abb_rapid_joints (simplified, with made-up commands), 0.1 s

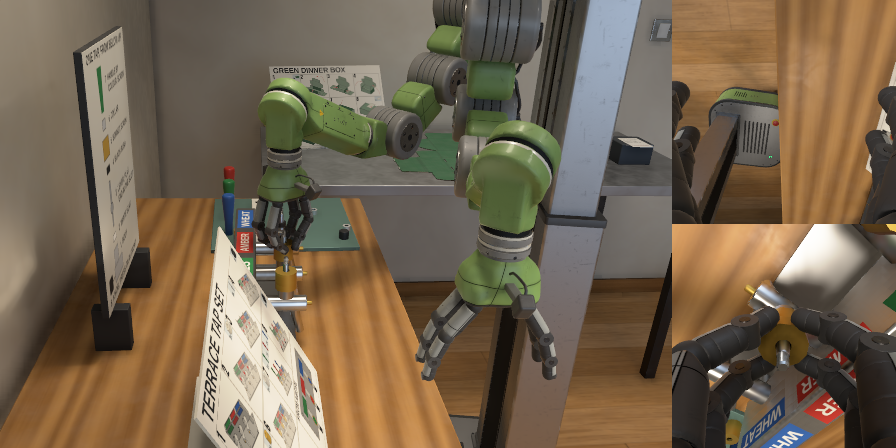R joints -49 28 17 69 116 152 118, 417 196 144, 0 0 -100, 67 74 0, 7, tips 20 -10 145, 18 13 145, -18 15 146, -18 -14 146. L joints 85 -21 84 53 115 154 -143, 115 596 188, 0 0 -100, 99 13 0, 126, tips 18 74 147, 18 -74 147, -18 -74 147, -18 74 147. Torso joints 760. Base. Camera 278 1280 648, 4 -92 -39, -100 -6 4
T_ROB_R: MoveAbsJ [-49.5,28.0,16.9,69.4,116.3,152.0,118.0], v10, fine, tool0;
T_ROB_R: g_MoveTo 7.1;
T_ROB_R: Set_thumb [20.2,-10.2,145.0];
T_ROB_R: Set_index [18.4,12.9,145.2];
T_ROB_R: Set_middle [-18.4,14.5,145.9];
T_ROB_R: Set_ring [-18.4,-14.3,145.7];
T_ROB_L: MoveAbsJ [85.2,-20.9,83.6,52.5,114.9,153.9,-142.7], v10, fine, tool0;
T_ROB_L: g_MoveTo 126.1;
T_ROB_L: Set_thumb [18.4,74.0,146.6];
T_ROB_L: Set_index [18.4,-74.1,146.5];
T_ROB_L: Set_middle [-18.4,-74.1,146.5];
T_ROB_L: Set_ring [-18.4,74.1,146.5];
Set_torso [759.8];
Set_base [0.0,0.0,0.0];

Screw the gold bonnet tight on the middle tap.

T_ROB_R: MoveAbsJ [-49.4,29.8,12.9,72.4,114.4,154.4,141.4], v200, fine, tool0;
T_ROB_R: g_MoveTo 0.1;
T_ROB_R: Set_thumb [18.4,2.2,138.6];
T_ROB_R: Set_index [18.4,-6.3,136.0];
T_ROB_R: Set_middle [-18.4,-7.5,135.3];
T_ROB_R: Set_ring [-18.4,6.2,135.9];
T_ROB_L: MoveAbsJ [85.2,-21.0,83.7,52.6,114.9,153.9,-142.7], v10, fine, tool0;
Set_base [0.1,0.1,0.0];
